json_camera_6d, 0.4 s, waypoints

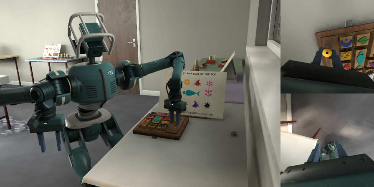R -321 196 836, 4 96 29, -99 7 -10, 46. L 185 153 1230, 4 96 29, -71 -18 68, 29. Base. Camera 580, -4 -96 -29
{"right": {"position": [-0.321, 0.196, 0.836], "rotation": [0.120, 0.283, -0.952, -0.992, 0.069, -0.104], "gripper": 0.046}, "left": {"position": [0.185, 0.153, 1.230], "rotation": [-0.707, 0.227, -0.670, -0.706, -0.179, 0.685], "gripper": 0.029}, "base": [0.000, 0.000, 0.000]}

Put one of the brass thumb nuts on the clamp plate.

{"right": {"position": [-0.321, 0.195, 0.836], "rotation": [0.120, 0.282, -0.952, -0.992, 0.068, -0.104], "gripper": 0.046}, "left": {"position": [0.184, 0.156, 1.232], "rotation": [-0.709, 0.227, -0.668, -0.705, -0.180, 0.687], "gripper": 0.017}, "base": [0.000, 0.000, 0.000]}
